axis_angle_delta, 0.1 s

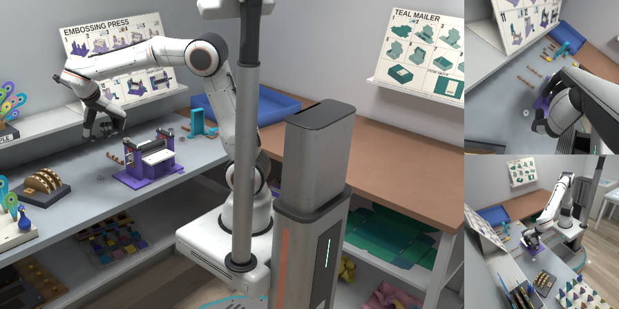R 595 150 150, 11 16 -98, 12 -98 -14, 19, tips 23 38 154, 24 94 157, 9 62 105, -14 57 94, -31 55 85. Base. Camera -752 971 889, 60 -66 -46, -73 -68 2

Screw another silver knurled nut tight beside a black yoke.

position: 0.2 0.2 -1.1; rotation: -0.21 0.02 0.98 13.1; thumb: 0.0 0.0 0.0; index: 0.0 0.1 0.0; middle: 0.0 0.0 0.0; ring: 0.0 0.0 0.0; little: 0.0 0.0 0.0
base: 0.0 0.0 0.0
